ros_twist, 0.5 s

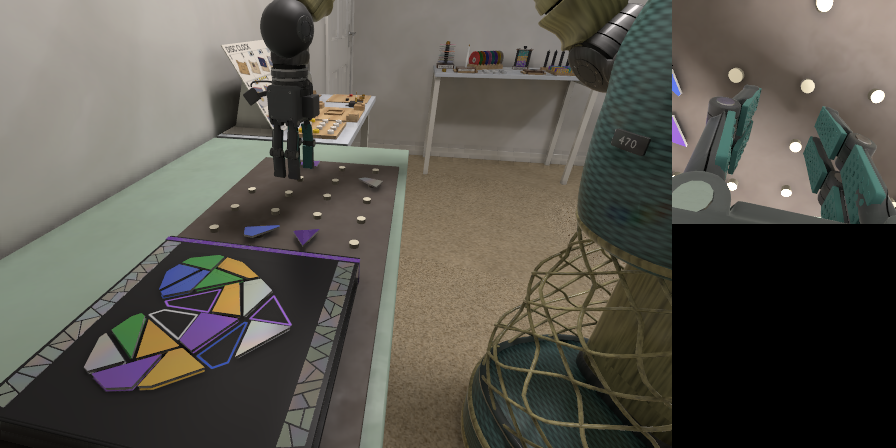R 723 -188 867, 1 1 -100, -48 -88 -1, 52. Camera 743 477 1110, -13 -86 -50, -99 15 0

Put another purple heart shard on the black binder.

twist: {linear: {x: -0.061, y: -0.250, z: -0.023}, angular: {x: -0.01, y: 0.00, z: 0.80}}
gripper: {position: 0.052}
